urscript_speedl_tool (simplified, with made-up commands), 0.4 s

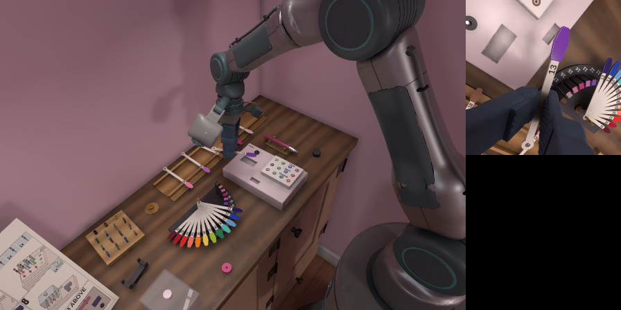R -48 638 611, -7 97 -23, -27 -24 -93, 7. Camera 768, -4 73 69, 100 6 0

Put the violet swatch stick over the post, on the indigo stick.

speedl(in_tool([-0.013, 0.217, 0.080, -0.03, 0.08, -0.36]), a=5)
rq_move(233)
